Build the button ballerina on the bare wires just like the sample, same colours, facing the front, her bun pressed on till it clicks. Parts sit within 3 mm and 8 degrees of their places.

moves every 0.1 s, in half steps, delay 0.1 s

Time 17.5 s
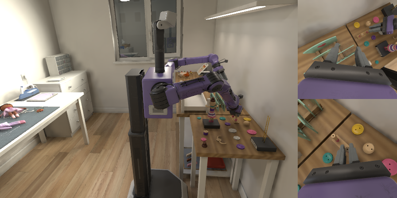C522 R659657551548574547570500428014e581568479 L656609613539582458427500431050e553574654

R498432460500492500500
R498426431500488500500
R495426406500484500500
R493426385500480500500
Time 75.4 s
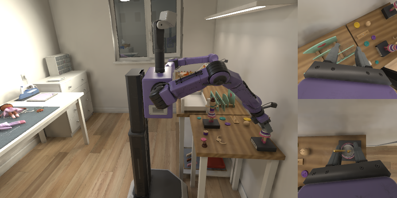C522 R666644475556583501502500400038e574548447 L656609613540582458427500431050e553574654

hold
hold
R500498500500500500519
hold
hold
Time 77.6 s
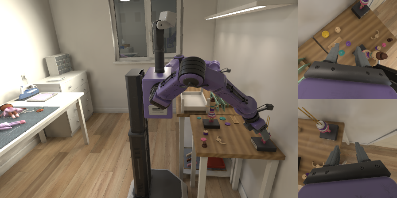C522 R634629439557582511518500402048e537537412 L636616556528583451413501451050e566566646

L448520360498516501500
L450520359500518500500
L448520360500518500500
L446524364500518500500
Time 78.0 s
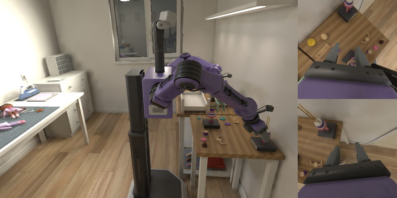C522 R633629436556582511519500402048e534539410 L628620534524583449409500458050e577561636

L441530375499518498500
L434544392499518498500
L423562415498516501500
L413578436498516501500
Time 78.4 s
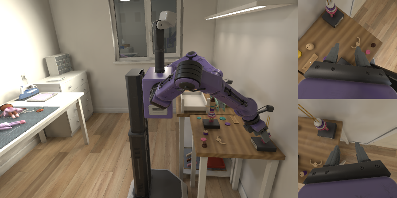C522 R633629436556582511519500402048e534539410 L620623516519583448406500466050e587558621

L403592453498516501500
L399600464500518500500
L397602468500518500500
L395604469500518500500
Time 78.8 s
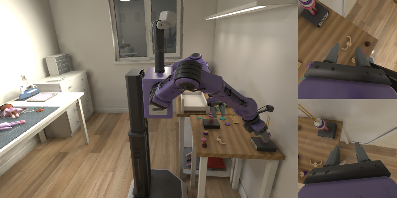C522 R633629436556582511519500402048e534539410 L605638504514583446403500476050e593562612

L400598470500516500500
L408590474500514500500
L426572479500512500500
L445552485
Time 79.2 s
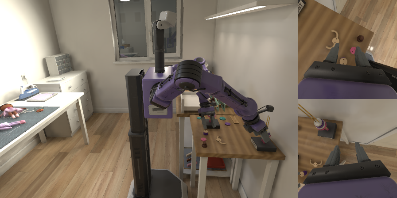C522 R633629436556582511519500402048e534539410 L589653500509583445401500485050e598570604

L467532491500506500500
L483516497
hold
hold
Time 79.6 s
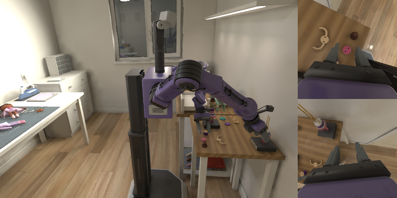C522 R633629436556582511519500402048e534539410 L582660498507583445401500489050e599576599

hold
hold
L499516496
L501532492
L500550490
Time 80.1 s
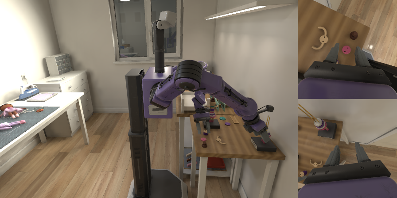C522 R633629436556582511519500402048e534539410 L582661497506583445401500489050e599576599

L502554489
L500546493
L499532496
hold
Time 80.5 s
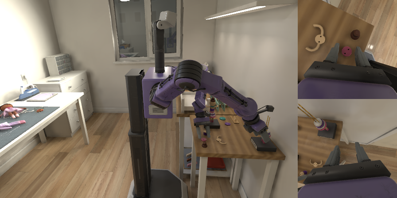C522 R633629436556582511519500402048e534539410 L582669496506583445401500489050e600582596

hold
hold
L500500500500500500460
L500500500500500500460
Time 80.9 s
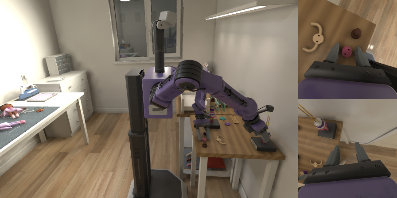C522 R633629436556582511519500402048e534539410 L582671496506583445401500489050e600584596

L500500500500500500460
L500500500500500500490
L500500500500500500490
L500500500500500500490
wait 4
L504490499
L510480498498498501500
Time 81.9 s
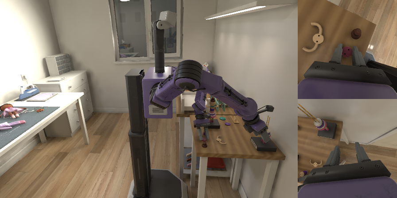C522 R633629436556582511519500402048e534539410 L582671496506583445401500489032e600584596

L528458490498496501500
L546440485500494500500
L570422478500492500500
L588412472500490500500
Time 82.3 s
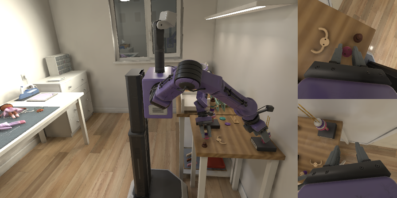C522 R633629436556582511519500402048e534539410 L586664494507583445401500487032e600580596

L604410471500488500500e494440495
L613410469500486500500
L620412472499486498500
L622416472499486498500
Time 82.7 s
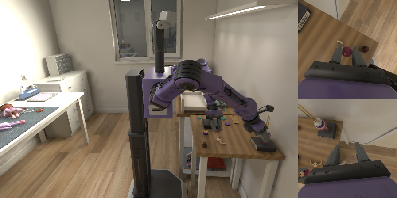C522 R633629436556582511519500402048e534539410 L602651490511583446402500480032e599570596

L625418473499486498500
L625420473500486500500
L627420472500486500500
L626420470500486500500
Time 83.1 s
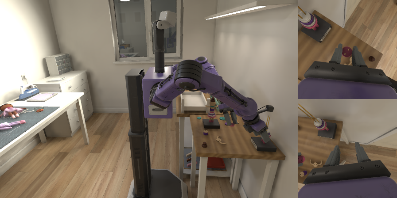C522 R633629436556582511519500402048e534539410 L622638485515583446404500473032e598566594

L625420469499486498500
L622422468499486498500
L614428471499486498500
L601436473500488500500
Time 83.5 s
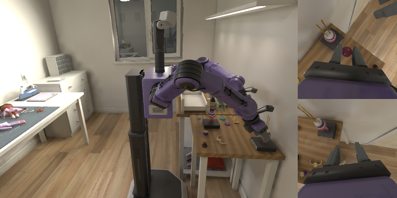C522 R633629436556582511519500402048e534539410 L642625481519583448406500466032e599565587

L580450478499490498500
L557464484
L533478491499496498500
hold
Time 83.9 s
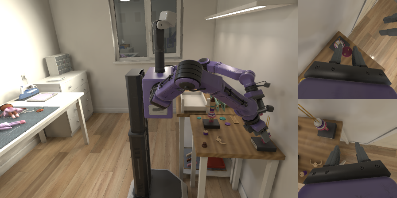C522 R633629436556582511519500402048e534539410 L654618477522583448408500462032e598566577

hold
hold
hold
L514502495
L528502490
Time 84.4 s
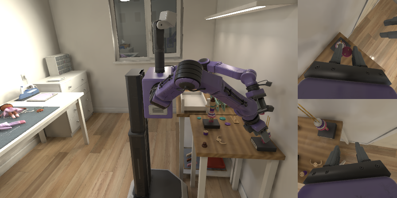C522 R633629436556582511519500402048e534539410 L655617477522583448408500461032e598566576

L546504482500498500500
L555506478
L548512481500498500500
L531516485
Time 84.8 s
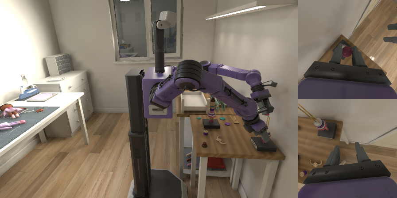C522 R633629436556582511519500402048e534539410 L662617474522583449408500461032e597569569

L514516492
L506514498
hold
hold
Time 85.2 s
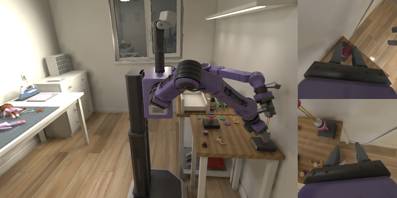C522 R633629436556582511519500402048e534539410 L665620473522583449408500460032e596572563

L500502500
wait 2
L498516501
L498536501
L498566501
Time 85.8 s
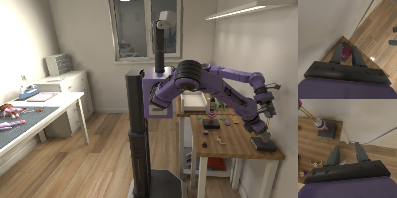C522 R633629436556582511519500402048e534539410 L665621473522583449408500460032e596573563

L500588500
L500598500
L500596500
L500574500
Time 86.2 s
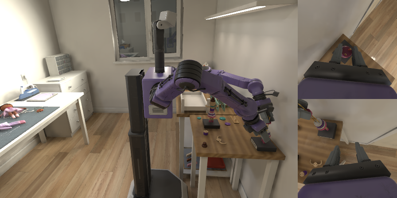C522 R633629436556582511519500402048e534539410 L665632473522583449408500460032e597579563

L498550501
hold
hold
hold
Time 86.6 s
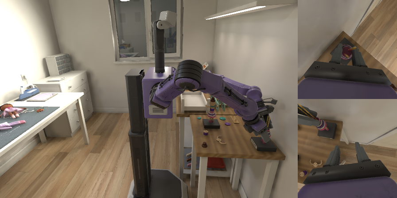C522 R633629436556582511519500402048e534539410 L665642473522583449408500460032e596584562

hold
L500500500500500500518
hold
hold
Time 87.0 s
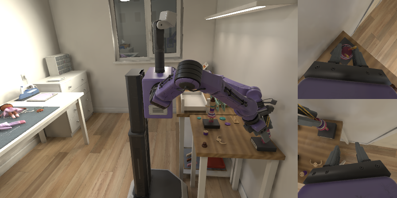C522 R633629436556582511519500402048e534539410 L665643473522583449408500460050e596584562

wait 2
L497492502500498500500
L492486506500496500500
L477482519500490500500
L457482533500484500500
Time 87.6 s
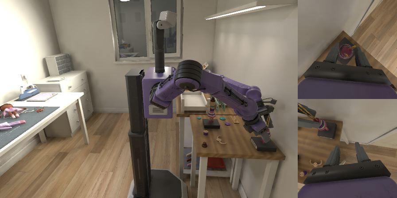C522 R633629436556582511519500402048e534539410 L664642473523583449409500459050e597583563

L431492551501474502500
L408504567501468502500
L389518575502462503500e499410589
L380528580502460503500e491412570
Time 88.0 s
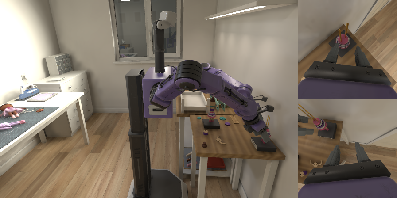C522 R633629436556582511519500402048e534539410 L654640481530583453415501447050e599574576

L375534576502458503500e486422549
L373536573502456503496e486440536
L369538568502456503500
L370538565502456503500
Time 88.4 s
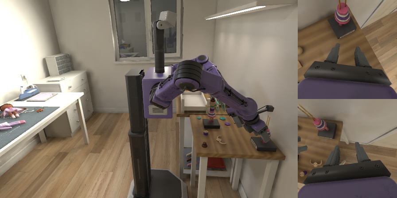C522 R633629436556582511519500402048e534539410 L635645493539584461429500429046e598562586

L368540563502456503500
L369540560502456503500
L369540560501456502500
L369540558501458502500
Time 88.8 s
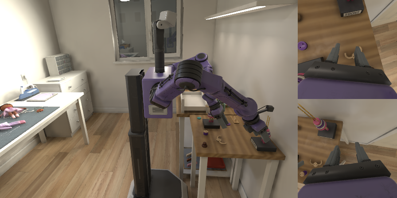C522 R633629436556582511519500402048e534539410 L614651503545585472448499415046e597558588

L379540554501460502500
L395536545501464502500
L421528534501472502500e498510452
L445520522501482502500
